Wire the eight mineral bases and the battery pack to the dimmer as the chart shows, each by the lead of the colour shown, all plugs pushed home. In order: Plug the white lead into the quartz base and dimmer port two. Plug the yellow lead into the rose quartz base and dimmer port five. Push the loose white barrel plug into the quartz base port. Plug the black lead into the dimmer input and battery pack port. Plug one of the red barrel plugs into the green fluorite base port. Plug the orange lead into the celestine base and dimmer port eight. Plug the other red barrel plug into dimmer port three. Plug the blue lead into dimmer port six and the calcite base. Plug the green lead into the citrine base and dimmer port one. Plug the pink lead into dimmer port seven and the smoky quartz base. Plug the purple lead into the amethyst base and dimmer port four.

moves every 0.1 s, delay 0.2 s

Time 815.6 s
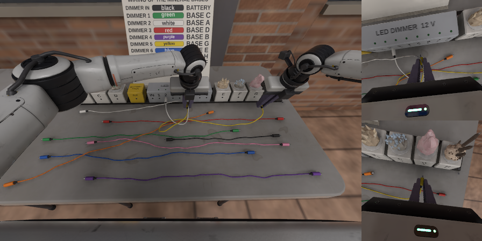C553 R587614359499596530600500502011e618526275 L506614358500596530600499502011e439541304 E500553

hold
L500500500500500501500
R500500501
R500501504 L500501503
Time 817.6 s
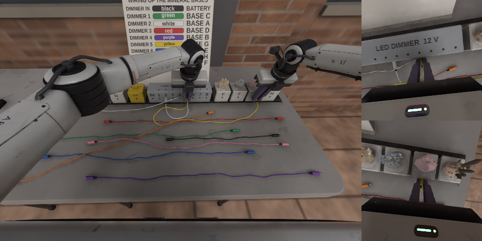C552 R587617372499597526600500502011e608530286 L505617370498596526600501502011e451543303 E500553

R500500500 L499500501
L499500500
hold
hold
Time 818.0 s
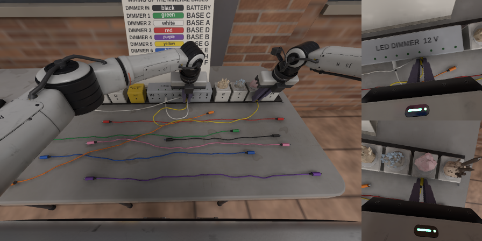C553 R587617371499595530600500502011e611529283 L505617369499595530600500502011e447543303 E500553

hold
R500500500500500500510 L499499500500499500510
R500500500500500500508 L499499500500499500508
L499499500500500501500
hold
L500500500500500500500
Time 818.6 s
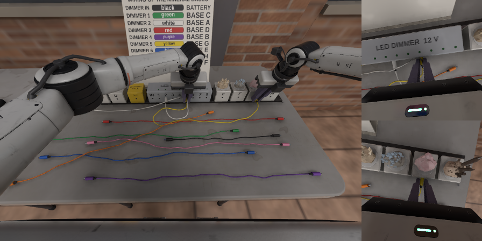C553 R587617371499595530600500502021e611529283 L505617369499595530600500503011e447543303 E500553

hold
hold
hold
R500497498 L500496498
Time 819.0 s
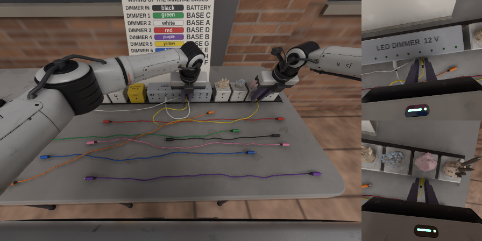C553 R587617371499595530600500502019e611529283 L505617369499595530600501502019e447543303 E500553

R500493495500500500507 L501492495500499500507
R500487492500501500500 L500484490500497500500
R500484491500502500500 L499477486500494499500
R500484490500504500500 L498471483500489498500
R501485490500505500500 L495471482500485498500
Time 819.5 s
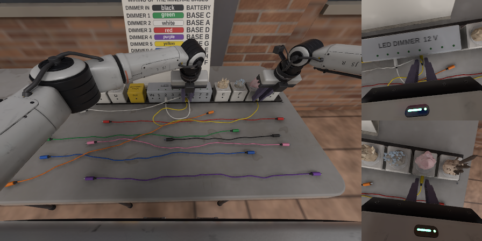C553 R587614369499595530600500501026e613527281 L505613367498595530600501504020e445541303 E500553

R501485491500506500500e504489494 L485477486500483498500
R501485491499507500500 L473486491500482497500
R500485491499506500500 L463494495500482497500
R500486491500506500500 L457499499500482497500
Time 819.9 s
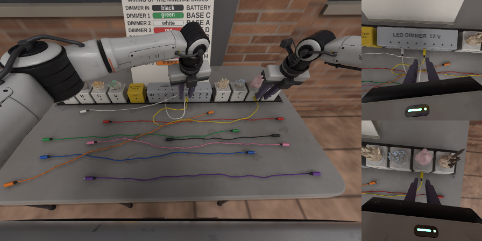C553 R587607365501595530600500494026e615523278 L502601360495595530597497525026e439535304 E500553

R500488490500507500500 L455501500499482498500
R499490488499507500500 L455502500499482498500
R498491487500506500500 L456502500500482497500
R497492486500506499500 L455501499500482497500e468499491
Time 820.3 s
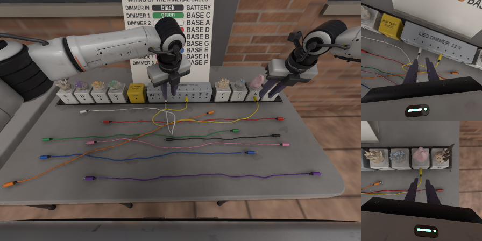C553 R587600360504595530599500484026e617520275 L484600359491595529586493551026e424535303 E500553

R496493485500506500500 L455501499500482498500e472497491
R496494484499507500500 L456501500500482498500
R497495485499507500500 L456501500500482498500
R496494485499506500500 L455501499500482497500
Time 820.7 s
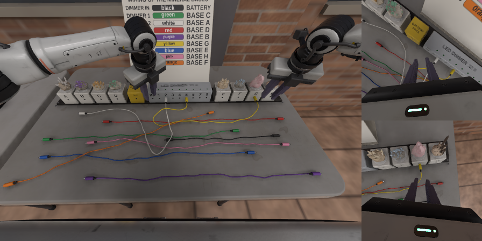C553 R586597354508595529597500475026e620518272 L464600359488596526568489572026e410535299 E500553

R496494484500506500500 L456501499500482497500
R496494484500507500500 L456501500500482498500
R497494484499507500500 L456501500500482498500
R496494485499506500500e502494495 L456501500500482497500
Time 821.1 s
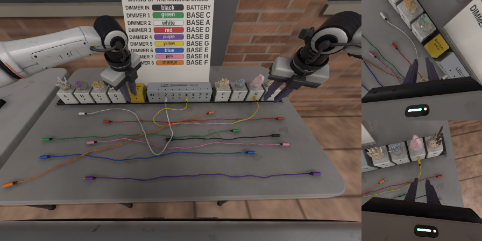C553 R584594348510595528594500466026e621517269 L447600358486596523548486586026e398536293 E500553

R496494485500506500500e502495495 L455501500500482497500
R496494484500506500500e502496495 L456501500501482498500
R497494484499507500500 L456502499501482498500
R497494485499507500500 L456501499500482498500
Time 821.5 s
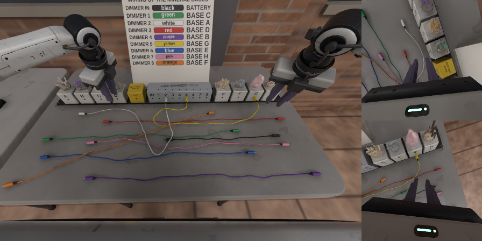C553 R583591340513595527590500456026e622515266 L425601358484597518519485597026e389536287 E500553

R496494485500506500500 L456501500500482498500
R496494484500506500500 L457501500501482497500
R497495485499506500500 L459502499501483497500
R497499487499506500500 L464505499500485498500
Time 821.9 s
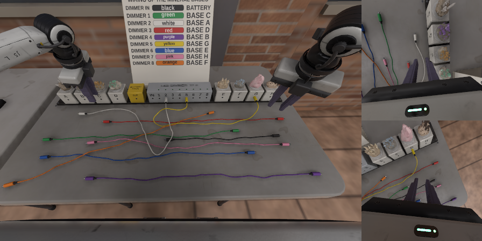C553 R581589334516595526585500447026e623514264 L405602358483597514491484598026e383537281 E500553

R498506491 L475510500500490499500
R498512495500502500500 L486514500500494500500
R499512498 L494512500
R500509500 L499509501
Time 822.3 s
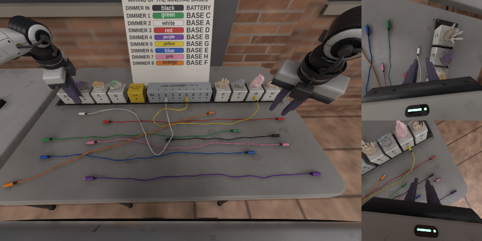C553 R580588328518595524580500440026e624514263 L390604358484598511469484594026e380538278 E500553

R500505500 L500505500
hold
hold
L498503499500503501500
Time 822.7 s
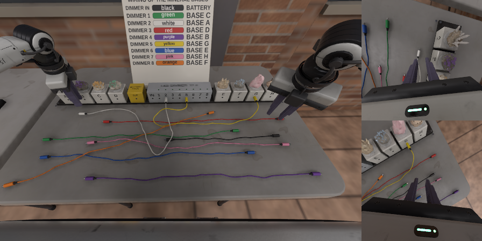C553 R579592327518595524580500440026e624515264 L388608358483598511467484593026e380540278 E500553

L497508498499506501500
L495516496497510502500
L493521494496513504500
L493524495495515504500
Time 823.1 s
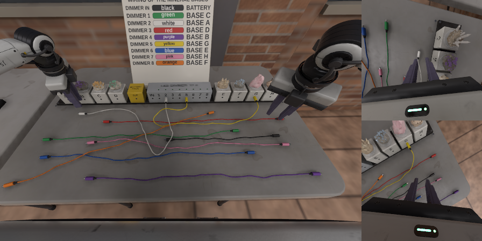C553 R579592327518595524580500440026e624515264 L388610358483598511471484594026e380540278 E500553

L494524498496515504500
L495522500497511503500
L497517501498507502500
L499511501
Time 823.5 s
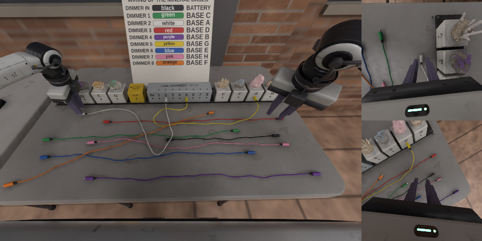C553 R579592328518595524580500440026e624515264 L385620356479597508493490599026e381543278 E500553

L500506500
hold
hold
hold
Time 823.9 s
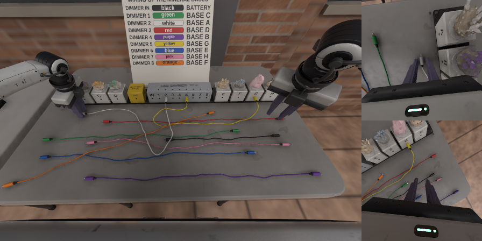C553 R579592328518595524580500440026e624515264 L384626356478597508499492600026e382545279 E500553

L500500501500500500474
hold
L500500500
hold
hold
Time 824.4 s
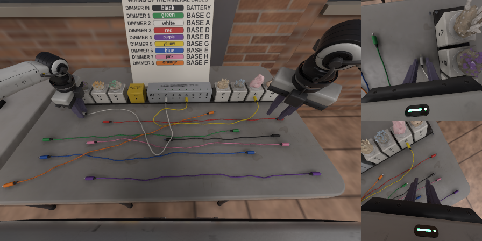C553 R579592328518595524580500440026e624515264 L384626356478597508499492600026e382546279 E500553

hold
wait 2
L500496500500501500500
L500491500500502500500e498492500
L500484499499505501500
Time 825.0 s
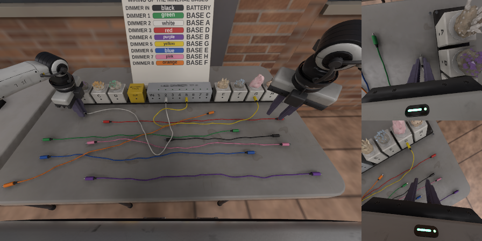C553 R579592328518595524580500440026e624515264 L384626356478597508499492600011e382545279 E500553

L500481498498509501500
L499480498498513501500
L498481497498516502500
L499481496498518502500
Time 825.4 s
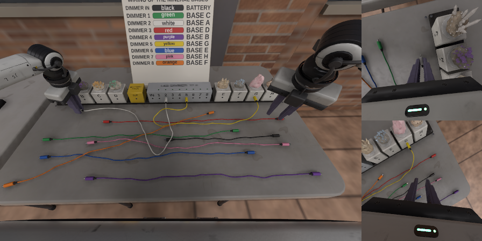C553 R579592328518595524580500440026e624515264 L384618355478597509510493599011e380542278 E500553

L499482496497519502500
L498484495497518502500
L496486493497518503500
L493490491498518503500
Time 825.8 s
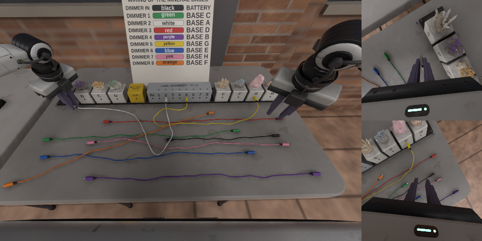C553 R579592328518595524580500440026e624515264 L383610354477597512537498593011e377538275 E500553

L490495489498518502500
L487497489497519502500
L486497490497519502500
L484498491497518502500
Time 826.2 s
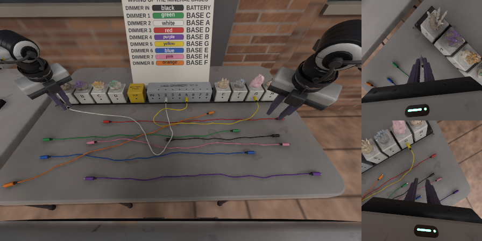C553 R579592328518595524580500440026e624515264 L379606349477596515562502579011e373537269 E500553

L483498492498518502500
L483498493498518502500
L484499494497518502500
L486502497497518502500
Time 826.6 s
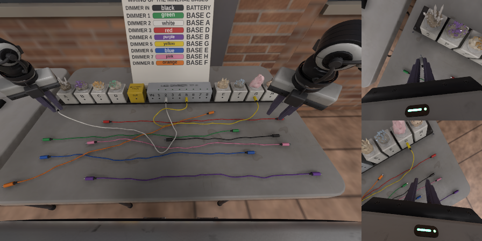C553 R579592328518595524580500440026e624515264 L372605346478596518581507558011e369536262 E500553

L488505500498518502500
L492509504498518503500
L497512508498519503500
L500514511498518503500
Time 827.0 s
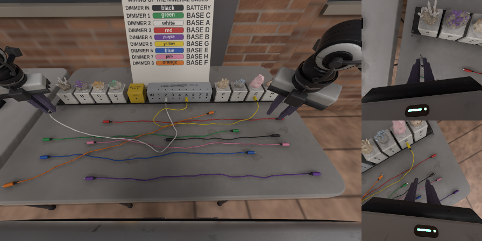C553 R579592328518595524580500440026e624515264 L366607345481596520594512533011e367536258 E500553

L500513510498516502500
L500510508499512501500
L500507505499508501500
hold
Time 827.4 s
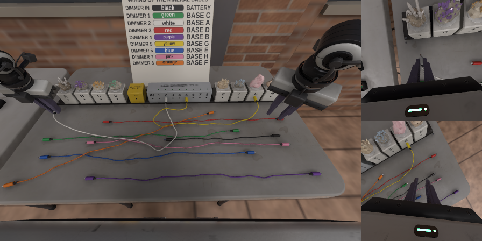C553 R579592327518595524580500440026e624515264 L366612349482596521598516510011e368538261 E500553

hold
hold
L500500500500500500500
L500501502
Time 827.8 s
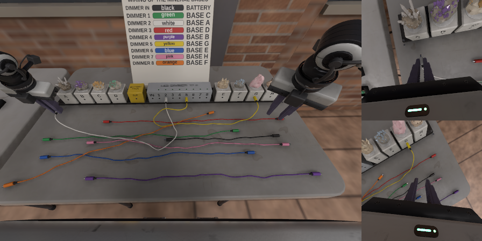C553 R579592328518595524580500440026e624515264 L366614350483596521598517503011e369538262 E500553

L500501505
L500503511
L499504518e510500518
L499505521e512500519
L500504522
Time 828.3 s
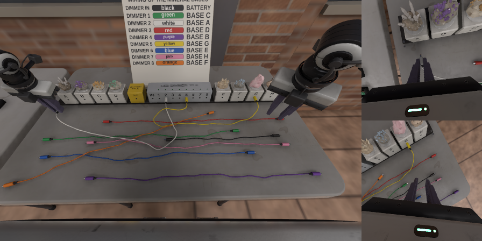C553 R579592328518595524580500440026e624515264 L366614353483596521599517503011e370539264 E500553

L500504519
L500502515
L499500512
L499499512501501500500
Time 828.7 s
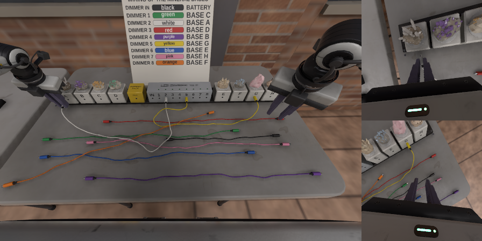C553 R579592328518595524580500440026e624515264 L366616361483596521599517502011e376539273 E500553

L500499513
L500499515
L500499516
L500498513
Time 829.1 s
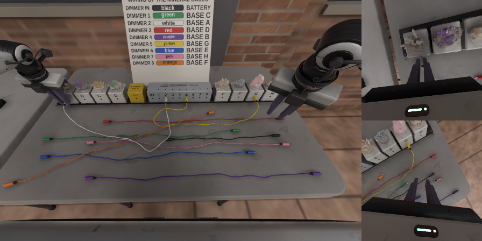C553 R579592328518595524580500440026e624515264 L366616366484597520599516502011e380540278 E500553

L500498513
L500498513504500501500
L500499510
L500500506
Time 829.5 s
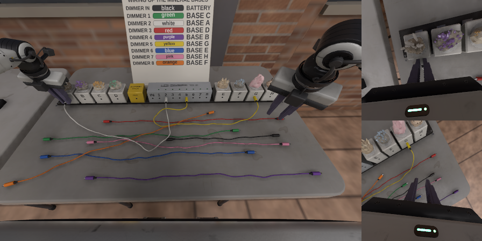C552 R579592328518595524580500440026e624515264 L366616367484597518599516502011e383540281 E500553

L500500503
L500500500
L500500499
hold
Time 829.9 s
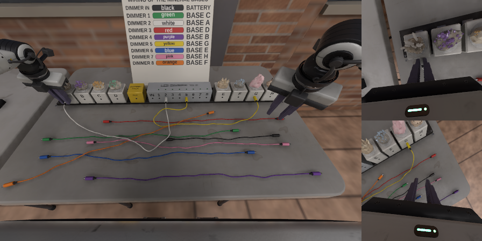C553 R579592328518595524580500440026e624515264 L366616366483596520598517502011e381540279 E500553

L501500499
hold
hold
L500500498499500499510
